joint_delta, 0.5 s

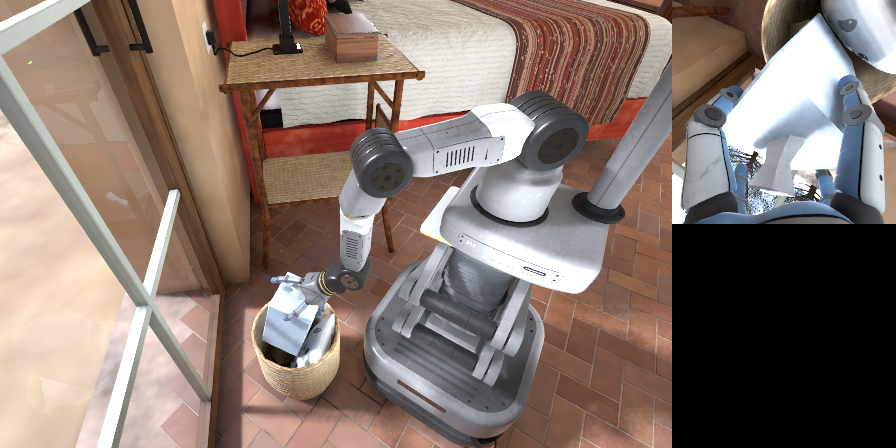R joints 45 89 90 30 -41 -91, 282 -364 410, 18 -63 -75, 96 28 0, 108, tips 0 -62 124, 76 0 121, 0 60 124, -76 0 121. Torso joints 14. Camera 660 28 1171, -60 -42 -68, -57 82 0

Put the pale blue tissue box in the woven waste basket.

R502525462509517486485t500514501i500500500m500480501r500500500
